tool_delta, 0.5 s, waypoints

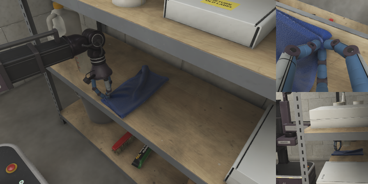R -133 631 682, 13 97 -19, -55 23 80, 8, tips 0 -12 148, 11 6 148, -10 6 149. Camera 1176, 1 67 74, 100 -1 0

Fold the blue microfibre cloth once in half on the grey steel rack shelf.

R498496490518501500492t500514492i484491490m518489488
